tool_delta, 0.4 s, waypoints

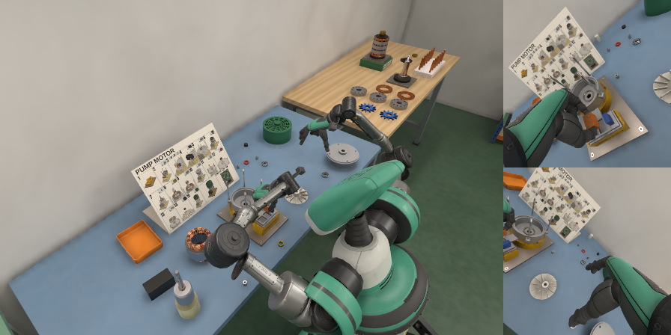R 231 793 1023, 1 100 1, -86 0 52, 95, tips 15 -9 124, 24 101 126, 6 102 126, -10 40 66, -21 39 60. L 31 926 820, 1 100 0, 76 -1 -66, 14, tips 15 -27 124, 15 -66 125, 7 -45 63, -10 -42 56, -22 -41 51. Base. Camera 1056, -2 66 75, 100 3 0

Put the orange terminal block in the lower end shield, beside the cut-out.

R500500500500500500499t500500500i500501500r500500500l500500500 L500500509500502499486t501486497i502514497m500500500r500500500l501501501
